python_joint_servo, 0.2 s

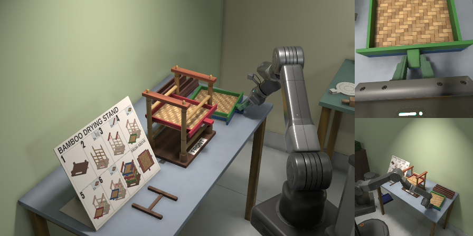R joints 29 70 47 46 54 -90, 737 -281 41, 52 38 -76, 58 -81 0, 26. Torso joints 491. Base. Camera -670 927 1253, 70 -42 -57, -52 -85 -1
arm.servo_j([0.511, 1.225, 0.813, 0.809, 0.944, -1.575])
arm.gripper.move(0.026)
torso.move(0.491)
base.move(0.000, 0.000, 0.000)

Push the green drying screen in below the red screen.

arm.servo_j([0.510, 1.198, 0.820, 0.798, 0.958, -1.553])
arm.gripper.move(0.000)
